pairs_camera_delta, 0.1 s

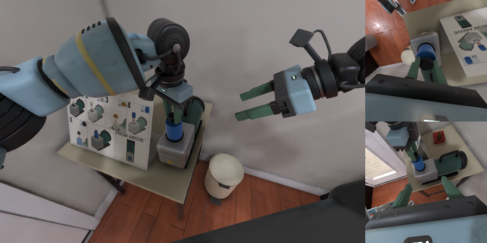R 154 -41 335, -69 24 68, 41 -65 64, 76. L -30 -16 416, 0 70 72, -71 -50 49, 30. Base. Head -12 46. Camera 1304, 0 -69 -72

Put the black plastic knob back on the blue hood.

R: position x=+0 y=+0 z=+0 | L: position x=+1 y=-1 z=+1 rotation rx=+0.4 ry=+1.5 rz=+1.5 grip=-10 | base forward=+0 left=+0 turn_left=+0.0 | head pan=-0.1 tilt=-0.1
